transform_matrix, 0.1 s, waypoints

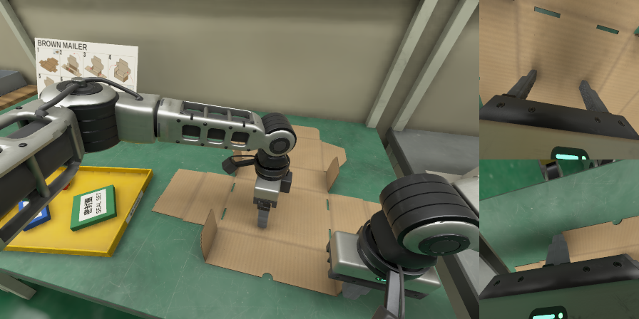R 276 -134 57, 0 0 -100, 3 100 0, 0. L 442 18 15, 0 0 -100, 100 -4 0, 84. Base. Head 11 41. Camera 122 17 440, 74 15 -66, 20 -98 0
right matrix: -0.999 0.032 -0.001 0.276 0.032 0.999 -0.001 -0.134 0.001 -0.001 -1.000 0.057; gripper: 0.000
left matrix: 0.044 0.999 0.001 0.442 0.999 -0.044 0.003 0.018 0.003 0.001 -1.000 0.015; gripper: 0.084
base: 0.000 0.000 0.000
head: 0.201 0.722

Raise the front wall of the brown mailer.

right matrix: -0.999 0.032 0.000 0.322 0.032 0.999 0.002 -0.133 0.000 0.002 -1.000 0.094
left matrix: 0.031 1.000 0.001 0.442 1.000 -0.031 0.003 0.018 0.003 0.001 -1.000 0.005
head: 0.193 0.719
